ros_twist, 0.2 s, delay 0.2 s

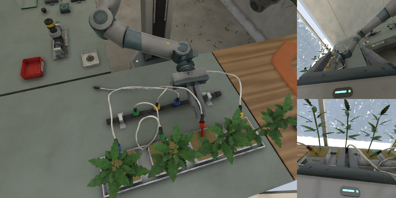R 876 -231 138, 98 -12 -18, -13 -99 -5, 10. L 563 41 356, 6 -98 -19, -95 0 -31, 128. Camera 1051 -488 676, -47 17 -87, 33 94 1

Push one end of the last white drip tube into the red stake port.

right_twist: {linear: {x: 0.002, y: -0.001, z: -0.003}, angular: {x: -0.01, y: 0.02, z: 0.00}}
right_gripper: {position: 0.000}
left_twist: {linear: {x: -0.002, y: 0.001, z: 0.001}, angular: {x: 0.00, y: 0.00, z: 0.00}}
left_gripper: {position: 0.128}
